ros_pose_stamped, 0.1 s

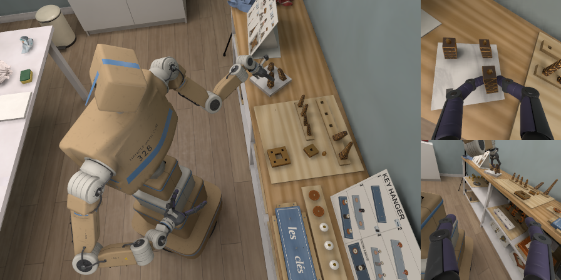R 269 -94 124, 11 94 -33, 98 -5 19, 126, tips 0 -74 146, 0 74 147. L 371 699 88, 48 42 -77, 82 -52 23, 17, tips 0 16 145, 0 -17 146. Base. Camera 645 -425 1381, -28 43 -86, 91 41 -9
right_pose: {position: {x: 0.2691, y: -0.0937, z: 0.1243}, orientation: {x: -0.552, y: -0.600, z: -0.470, w: 0.339}}
right_gripper: {position: 0.1261}
right_thumb: {thumb_x: 0.0000, thumb_y: -0.0744, thumb_z: 0.1461}
right_index: {index_x: 0.0000, index_y: 0.0736, index_z: 0.1467}
left_pose: {position: {x: 0.3709, y: 0.6986, z: 0.0878}, orientation: {x: -0.804, y: -0.488, z: -0.334, w: 0.060}}
left_gripper: {position: 0.0168}
left_thumb: {thumb_x: 0.0000, thumb_y: 0.0164, thumb_z: 0.1446}
left_index: {index_x: 0.0000, index_y: -0.0170, index_z: 0.1458}
base: {forward: 0.0000, left: 0.0000, turn_left: 0.000}

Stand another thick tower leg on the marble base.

right_pose: {position: {x: 0.2692, y: -0.0936, z: 0.1243}, orientation: {x: -0.552, y: -0.600, z: -0.470, w: 0.339}}
left_pose: {position: {x: 0.3708, y: 0.6980, z: 0.0862}, orientation: {x: -0.804, y: -0.488, z: -0.334, w: 0.059}}
left_gripper: {position: 0.0023}
left_thumb: {thumb_x: 0.0000, thumb_y: -0.0066, thumb_z: 0.1336}
left_index: {index_x: 0.0000, index_y: 0.0199, index_z: 0.1248}
